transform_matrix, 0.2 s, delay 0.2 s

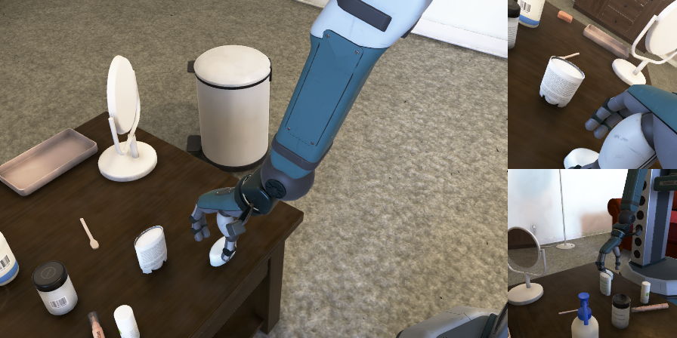R 145 -592 51, 19 -2 -98, -15 -99 0, 50, tips 15 15 125, 21 79 125, 4 79 125. Camera 525 -223 683, -61 -45 -66, -60 80 0
matrix: 0.971 -0.146 0.188 0.145 -0.144 -0.989 -0.024 -0.592 0.189 -0.004 -0.982 0.051; gripper: 0.050; thumb: 0.015 0.015 0.125; index: 0.021 0.079 0.125; middle: 0.004 0.079 0.125

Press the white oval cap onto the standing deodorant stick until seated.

matrix: 0.972 -0.133 0.193 0.154 -0.130 -0.991 -0.027 -0.597 0.195 0.001 -0.981 0.027; thumb: 0.016 0.014 0.125
